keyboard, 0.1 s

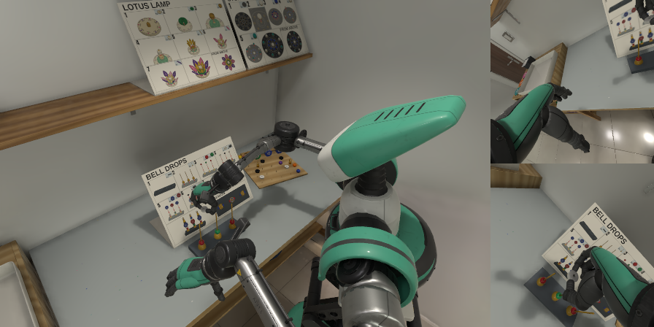R -138 697 731, -1 100 0, -84 -1 54, 9, tips 18 30 106, 18 63 108, 6 45 63, -10 42 56, -22 42 51. L -112 652 410, 0 100 -1, 95 -1 -31, 96, tips 15 12 123, 21 -106 124, 4 -106 125, -13 -107 122, -28 -104 102. Base. Camera 883, 0 56 83, 100 0 0

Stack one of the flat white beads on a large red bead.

R> a3 f7 s3 x9
